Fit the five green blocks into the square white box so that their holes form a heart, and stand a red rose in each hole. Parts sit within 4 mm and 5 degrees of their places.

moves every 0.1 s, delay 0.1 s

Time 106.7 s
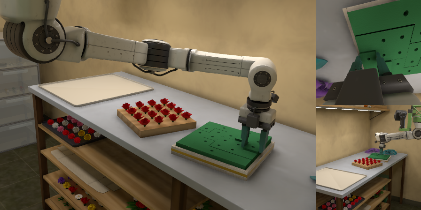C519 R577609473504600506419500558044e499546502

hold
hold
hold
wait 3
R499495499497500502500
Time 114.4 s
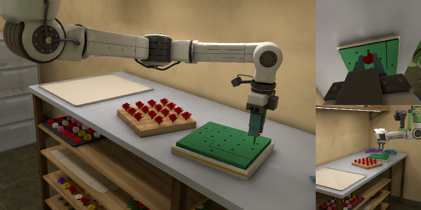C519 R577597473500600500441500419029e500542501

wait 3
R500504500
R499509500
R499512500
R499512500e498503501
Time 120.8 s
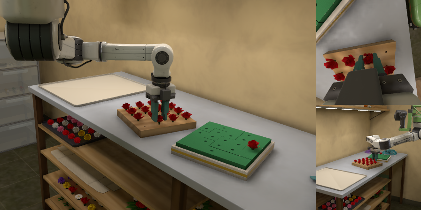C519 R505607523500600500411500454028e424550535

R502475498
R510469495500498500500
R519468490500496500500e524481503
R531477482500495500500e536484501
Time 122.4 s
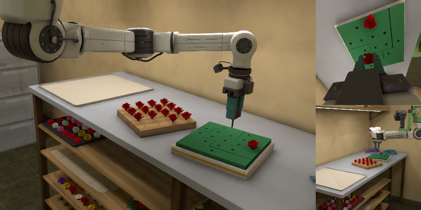C519 R569592490499600499435499424028e491538512

R543503477501493499500
R530508483500495499500
R516513492500497499500e511501484
R507511498
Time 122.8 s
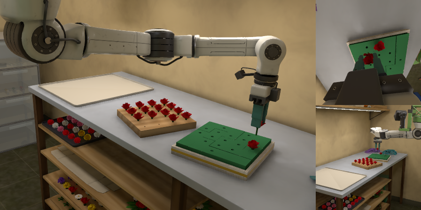C519 R583596483499600500441499419028e502538499

R503505499
R501502499
hold
hold
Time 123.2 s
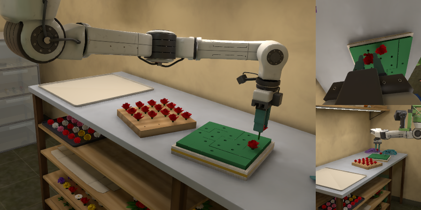C519 R584597482500600500441500419028e503538498

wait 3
R500504500
R499509500
R499512500
R500512501
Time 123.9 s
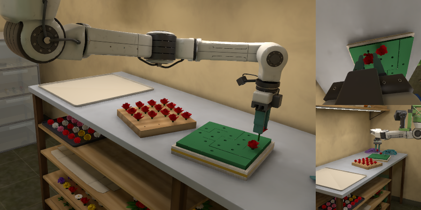C519 R583600483500600500441500419028e503540498

R500514500
R500514500
R500511500
R500508500500500500510
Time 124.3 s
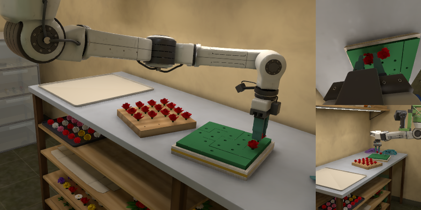C519 R584606483500600500441500419028e503543497

R500505500
hold
hold
hold
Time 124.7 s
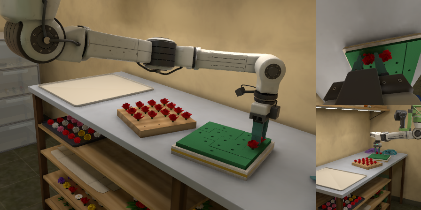C519 R584607483500600500441500419038e503544497

hold
R500488500
R497479501
R485481511500503500500
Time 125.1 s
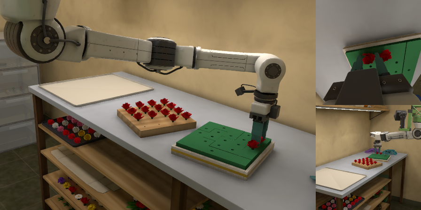C519 R584604483500600500441500419038e502542498

R472489522500506500500e474497534
R463495528500507500500e466499540
R460498529500508500500
R459500530500509501500
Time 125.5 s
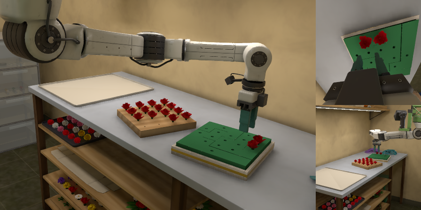C519 R571600492500600500434501424038e488542514

R459500531500509501500
R460500531500508500500e461502528
R460500530500508500500e459501526
R459500530499509501500e458501523
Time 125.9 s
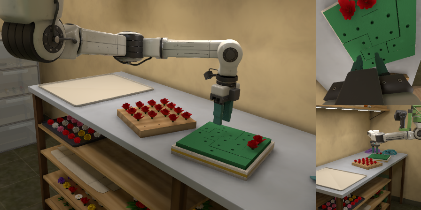C519 R555600503501600501426501432038e475543523

R459500530499509501500e458501520
R460499531500508500500
R460500530500508500500
R460500530500509501500
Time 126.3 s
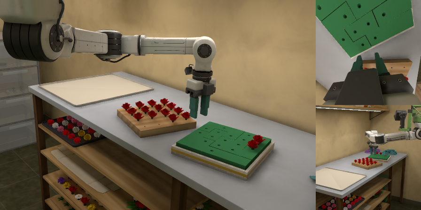C519 R535600517501600500417501444038e451544533

R462500529500508501500e460498510
R471502522500506500500e470499506
R481504514500504500500e481501503
R490504507
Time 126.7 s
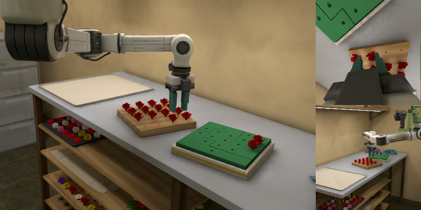C519 R520601528501600500412500453038e437544535

R495502504
hold
hold
hold
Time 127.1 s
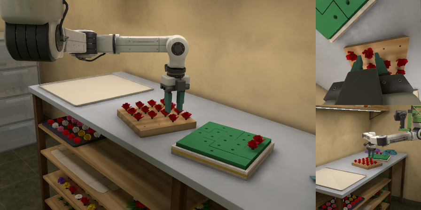C519 R518602529500600500411500454038e436545536

R500500500
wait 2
R500509499
R500517499500500500497
R500518500
R500514500
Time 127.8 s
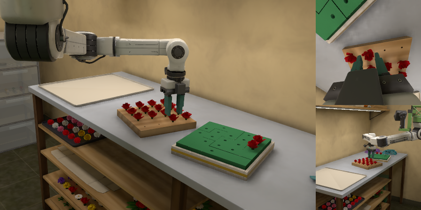C519 R518607529500600500411500454038e436548535

R500508500
R500502500500500500497
hold
R500500500500500500497
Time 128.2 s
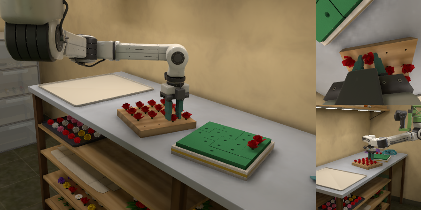C519 R518610529500600500411500454032e436549535

hold
R500500500500500500497
hold
hold
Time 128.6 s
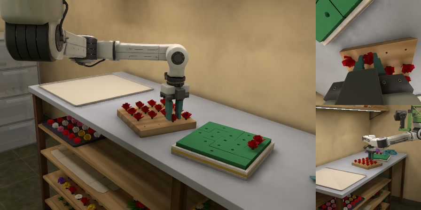C519 R518610529500600500411500454029e436549535

R500494500500500500496
R500487500500500500509
R500480499
R501475498e502484503
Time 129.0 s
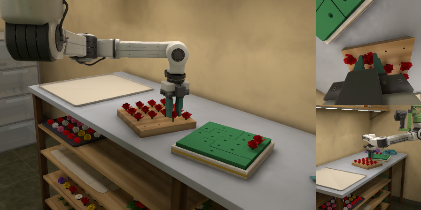C519 R518605529500600500411500454028e436547535

R507469489500498500500e510482502
R514466479500496500500e519482500
R523477466500493501500e531489496
R529488458500490500500e539496492
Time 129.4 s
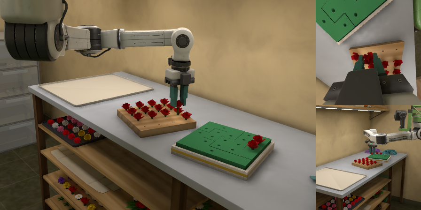C519 R523593523500600500413500450029e440541536

R532497453500489500500e541501489
R532499453500489500500e543500486
R533500453500490500500e543502483
R532500453500490500500e544500480
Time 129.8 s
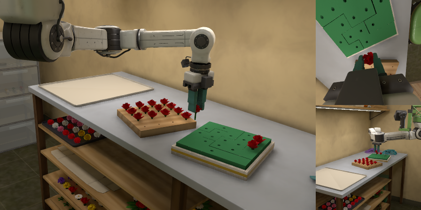C519 R539592501499600500424500435029e463540530

R532500453500489499500
R532500453500489499500
R532501453500490500500
R530503455500490500500e538498471
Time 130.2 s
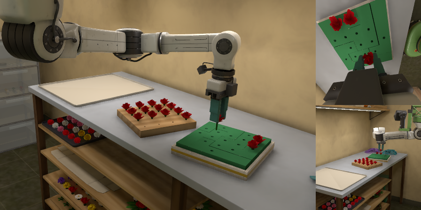C519 R554592481499600500435500424029e482541519

R522508468500493499500e526501478
R512513482500496499500
R506512492
R503507496500499500500
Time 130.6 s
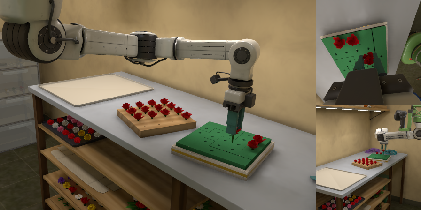C519 R561596471500600500441500419029e490542512

hold
hold
hold
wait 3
R500504499
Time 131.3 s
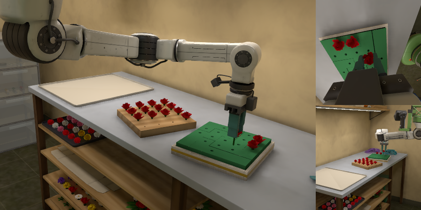C519 R561597471500600500441500419029e490543512

R499509499
R499512499
R500512500
R500513500
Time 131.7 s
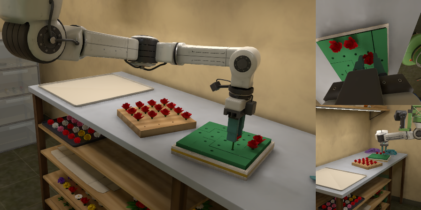C519 R561602471500600500441500419029e490545512

R500514500
R500512500
R500508500500500500510
R500504500500500500509
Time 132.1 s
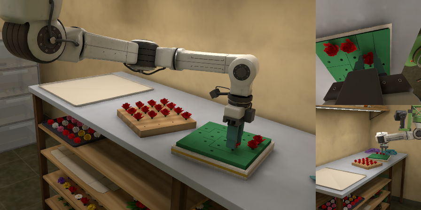C519 R561607471500600500441500419029e489548511

hold
hold
hold
hold
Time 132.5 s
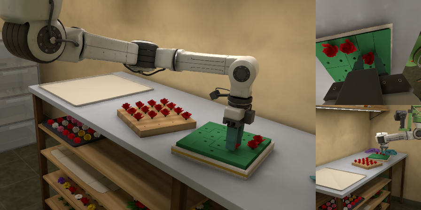C519 R561607471500600500441500419038e489549511

hold
hold
R500489500
R498479502e499486505
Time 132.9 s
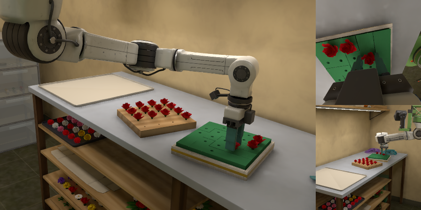C519 R561606471500600500441500419038e489548511

R492481517500503499500
R486489534500507500500
R482495544500509500500
R480498546500510500500
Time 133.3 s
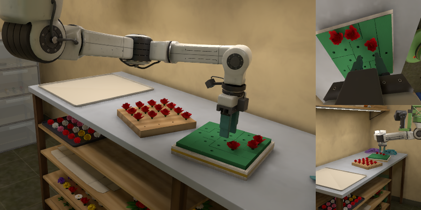C519 R556600483500600500435500424038e481544519

R479500548500510500500e467497523
R480500549500510500500e468494521
R480500548500510501500
R480500548500510501500
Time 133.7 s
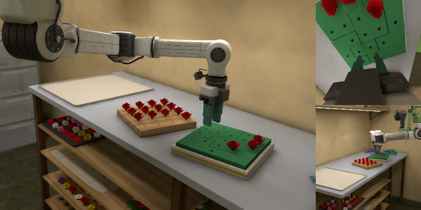C519 R546600504500600500424500435038e467543527

R479499548500510500500
R479499548500509500500
R480500548500509500500e473494511
R481500546500510500500
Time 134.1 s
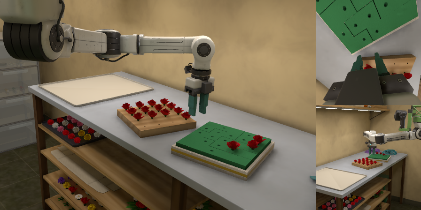C519 R537600524500600500415500447038e454542532

R485502535500507500500
R491505521500504500500
R495504511501503500500
R497502506
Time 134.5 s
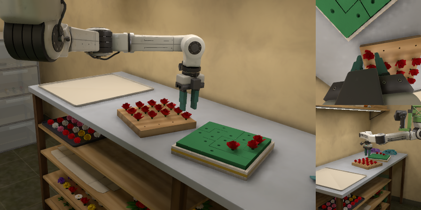C519 R532602535500600500411500454038e449542534

hold
R500500501
hold
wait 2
R500509500
